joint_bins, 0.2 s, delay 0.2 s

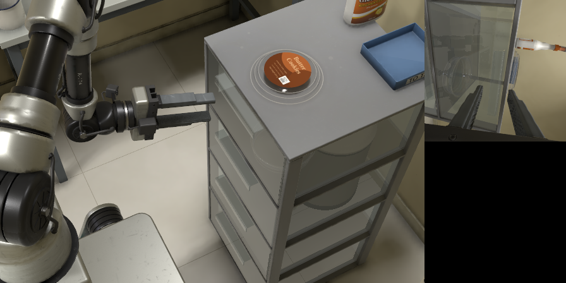R joints -50 63 7 125 65 -89 95, 458 217 196, 96 -21 -18, 17 -4 98, 50. Torso joints 198. Camera 87 -554 1269, 26 52 -81, 89 -46 -1

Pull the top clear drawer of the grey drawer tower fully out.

128 128 128 128 128 128 128 99 128
